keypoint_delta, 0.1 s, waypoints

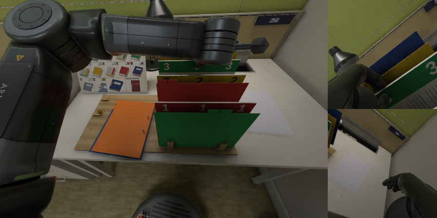R 527 113 93, 0 100 0, 22 0 98, 96, tips 15 -12 123, 21 106 124, 4 106 125, -13 107 122, -28 104 102. L 118 235 413, 2 92 40, -4 40 -92, 1, tips 16 -40 123, 23 -56 125, 6 -57 124, -10 -42 56, -22 -42 51. Base. Head 13 40. Camera 497, -3 76 64, 100 4 0

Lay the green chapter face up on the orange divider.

R499500500501499500501500500 L500500500500499505499502496t501486495i499508497m499507497r499500500l500500500 B500499500 E500500
